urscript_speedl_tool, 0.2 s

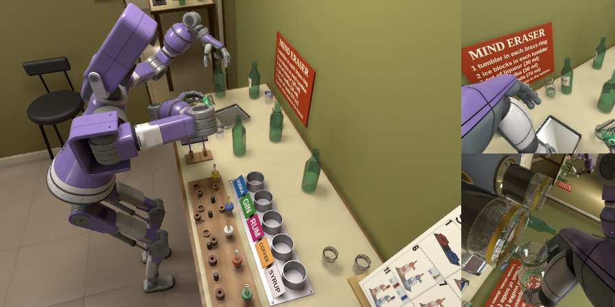R -162 792 1164, 96 21 17, -17 0 99, 45, tips 16 17 124, 20 77 125, 3 76 125, -12 69 121. L -96 685 1317, -2 91 -41, -100 0 6, 74, tips 15 -2 124, 23 -91 126, 7 -91 126, -10 -40 66. Base. Camera 956, -3 69 73, 100 4 0

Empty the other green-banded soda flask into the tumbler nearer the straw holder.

speedl(in_tool([0.000, 0.000, 0.000, 0.00, 0.00, 0.00]), a=5) # right
rq_move(174) # right
set_thumb([0.000, 0.000, 0.000]) # right
set_index([0.000, 0.000, 0.000]) # right
set_middle([0.000, 0.000, 0.000]) # right
set_ring([0.000, 0.000, 0.000]) # right
speedl(in_tool([0.000, 0.000, 0.000, 0.00, 0.00, 0.00]), a=5) # left
rq_move(59) # left
set_thumb([0.000, 0.000, 0.000]) # left
set_index([0.000, 0.000, 0.000]) # left
set_middle([0.000, 0.000, 0.000]) # left
set_ring([0.000, 0.000, 0.000]) # left
set_base([0.000, 0.000, 0.00])
